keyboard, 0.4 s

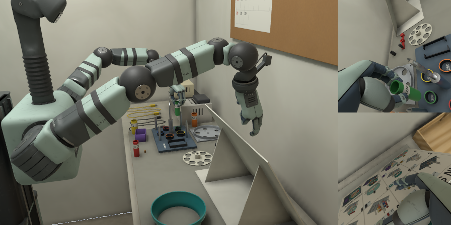R 209 319 797, -5 69 73, 31 70 -64, 81, tips 13 -11 103, 20 89 104, 5 90 105, -8 34 55. L 18 455 1340, 0 100 1, -74 0 67, 15, tips 13 -25 104, 20 -54 105, 5 -52 104, -8 -36 47. Base. Camera 620, -2 35 94, 100 5 0

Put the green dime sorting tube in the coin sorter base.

L> a1 f38 x15
